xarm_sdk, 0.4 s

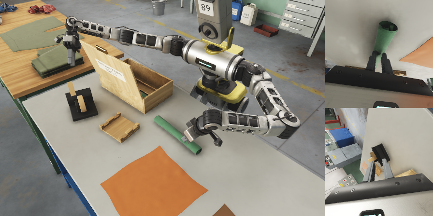R 531 -529 167, 53 53 -66, -49 -45 -75, 22. L 447 154 40, -6 -50 -86, 99 -12 0, 16. Base. Camera 1009 524 780, -56 -51 -66, -67 74 0
right.set_servo_cartesian([530.6, -529.4, 167.5, -131.4, 1.2, -46.0])
right.set_gripper_position(169)
left.set_servo_cartesian([447.1, 154.4, 40.1, -179.8, 30.3, 83.4])
left.set_gripper_position(125)
base.move(0.0, 0.0, 0.0)

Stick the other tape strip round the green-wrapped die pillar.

right.set_servo_cartesian([587.4, -473.2, 141.8, -133.1, -5.6, -34.6])
left.set_servo_cartesian([447.3, 154.4, 38.2, -179.8, 30.2, 83.4])
left.set_gripper_position(121)
